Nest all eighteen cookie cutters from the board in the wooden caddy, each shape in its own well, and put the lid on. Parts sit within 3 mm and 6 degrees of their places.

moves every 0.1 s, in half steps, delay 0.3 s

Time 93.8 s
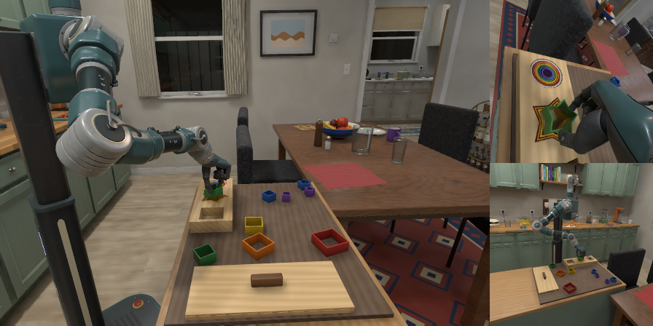C520 R477601467501600500555500583023t515521624i515572625m507545562r490542556l478542551e435534372

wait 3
R501500502501500502500
R503502501
R503502501501500502500
R501504502
R498506501
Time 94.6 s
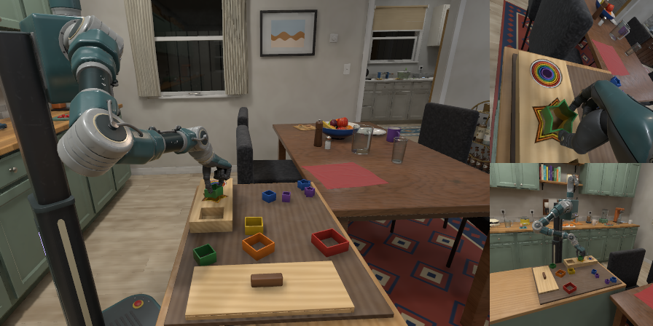C520 R478601467501600500555500583023t515521624i515572625m507545562r490542556l478542551e435534372

R497508502
R497514502
R497520502
R495522503
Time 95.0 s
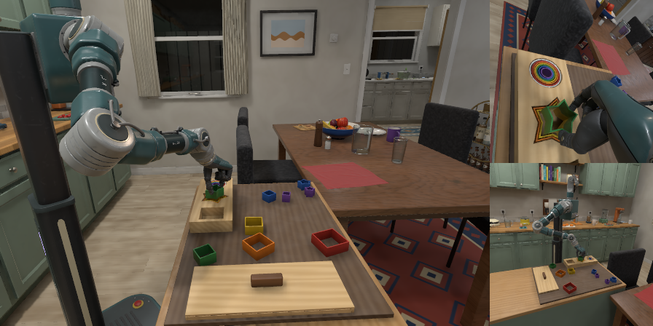C520 R478602467500600500555500583023t515521624i515572625m507545562r490542556l478542551e436534372

R495518503
R495510503
hold
hold
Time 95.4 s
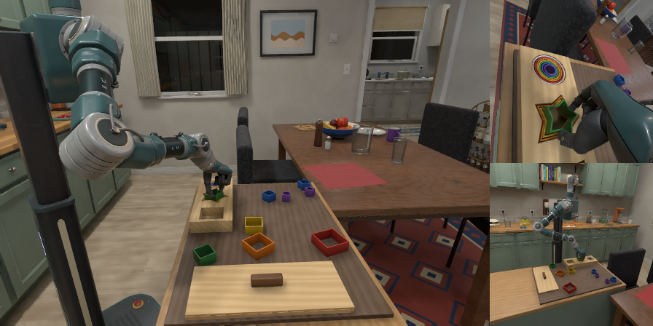C520 R478606468500600500555500583023t515521624i515572625m507545562r490542556l478542551e435536373

hold
R500500500
R502500499t501508499i500492499r500501500
Rt500503500i500497500
Rt500499500i500501500r500499500
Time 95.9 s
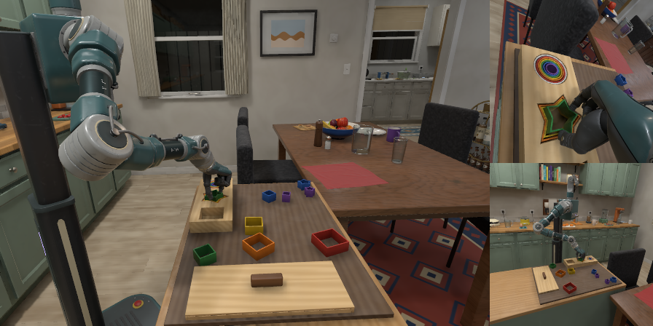C520 R477607468500600500555500583023t515521624i515572625m507545562r490542556l478542551e434537374

Rt500499500r500499500
R498498501t500498500i500502500
R498490501t500498500i500502500
R501482502t500499500i500501500
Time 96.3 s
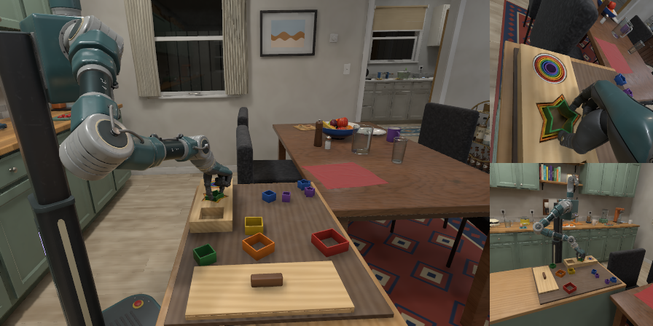C520 R478607468500600500555500583024t515520624i515573626m507545562r490542556l478542551e434537374

R515478510500506500500t500501500m500499503r500499502l500499501
R535480519500512500500t500501500m500499506r500499506l501497503
R560484527500520500500l500499504
R579490534499528498500t500499500i500501500m500500506l500499503
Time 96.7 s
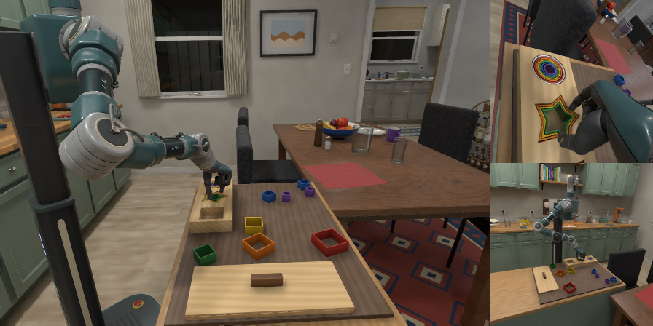C520 R478605468500600500555500583027t515518624i515575625m507545562r490542556l478542551e435536373

R593494542499532498500m500500506r500500502l500501504
R600498545500534500500r500500502l501499505
R604498545500536500500r500500502l501499504
R604500545499536498500m499500502r500500502
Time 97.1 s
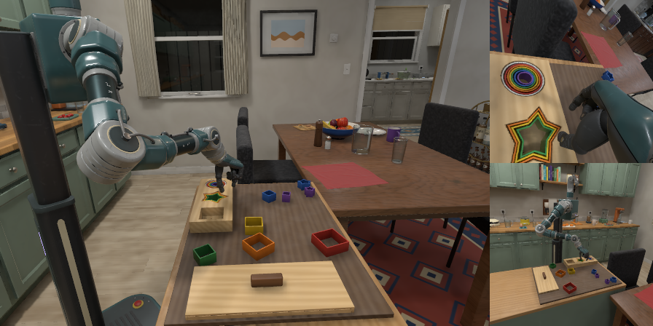C520 R490602472500600500567500574026t515519624i515575625m507544569r490540562l478540555e439542380

R604498545498536497500r500500502
R601498544499536498500r500500502
R601500544499536498500
R601504544499536498500
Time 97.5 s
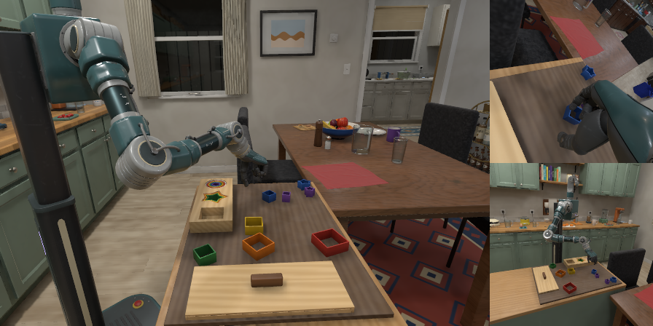C520 R513602482500600500584500554027t515518624i515576625m507544574r490540564l479539559e447554399

R603508543501536497500
R600510542500536496500
R591512539498532497500
R578510532499528498500
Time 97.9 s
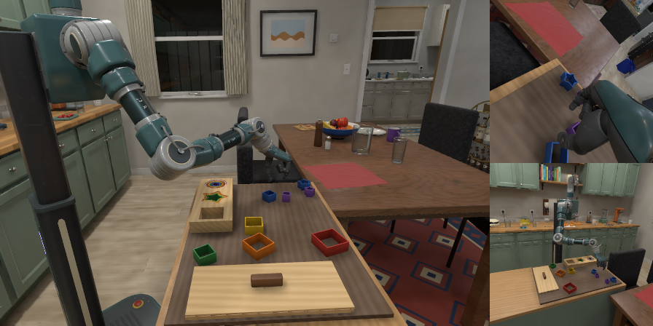C520 R536602491500600499595500530027t515518624i515576625m506544574r490540566l479539559e456558422

R556508522499520498500
R534504514498512497500
R515502505500506496500
hold
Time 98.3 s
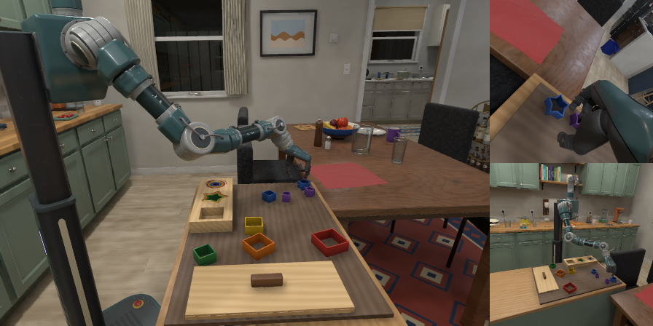C520 R556605499500600499600500506027t515518624i515576625m506544574r490540566l479539559e466553445

hold
R497498499500500500500
hold
R498500501
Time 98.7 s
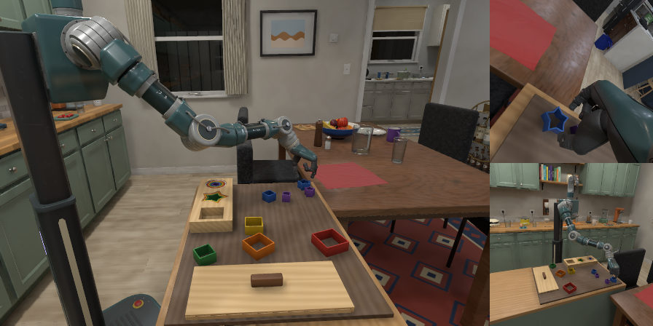C520 R561606501501600499600499500027t515518624i515576625m506544574r490540566l479539559e469550451

R500514500
R500526500
R499530498
R497524499t500502500i500497500
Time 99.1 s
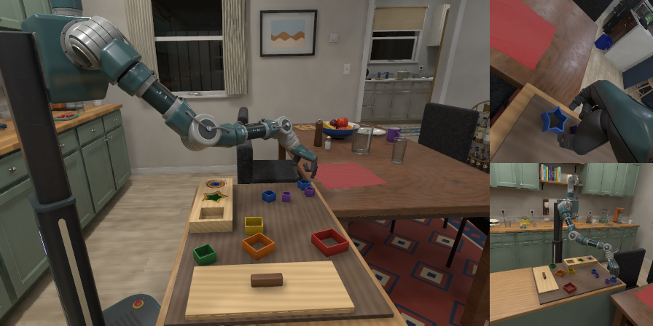C520 R561606501501600499600499500027t515518624i515576625m506544574r490540566l479539559e469549451

R497512499500500500500t500508500i500491500
Rt500512500i500488500
Rt500511500i500489500
Rt500502500i500497499m500500499
